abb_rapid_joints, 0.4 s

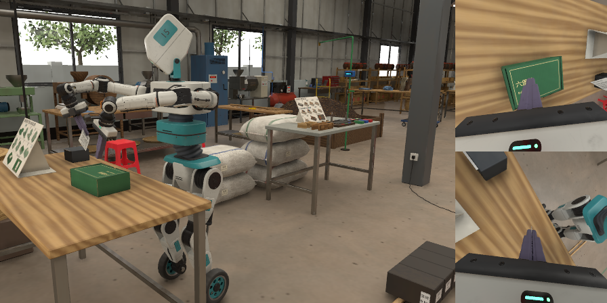R joints 109 53 -110 82 -65 103 -17, 430 -342 212, -35 8 -94, -65 70 30, 0. L joints 98 26 -103 69 -62 66 -143, 579 65 176, 3 -42 -91, -1 -91 42, 0. Torso joints 383. Base. Camera 1410 1633 556, -72 -67 -21, -68 73 0
T_ROB_R: MoveAbsJ [109.0,53.2,-110.1,82.0,-64.9,103.0,-17.3], vmax, fine, tool0;
T_ROB_R: g_MoveTo 0.3;
T_ROB_L: MoveAbsJ [97.7,25.9,-103.0,69.4,-61.5,65.9,-143.1], vmax, fine, tool0;
T_ROB_L: g_MoveTo 0.0;
Set_torso [382.5];
Set_base [0.0,0.0,0.0];

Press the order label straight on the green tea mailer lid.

T_ROB_R: MoveAbsJ [105.4,49.8,-108.0,80.8,-51.8,92.1,16.6], vmax, fine, tool0;
T_ROB_R: g_MoveTo 0.0;
T_ROB_L: MoveAbsJ [97.7,26.0,-103.0,69.4,-61.5,65.9,-143.1], vmax, fine, tool0;
Set_base [0.1,0.0,0.0];
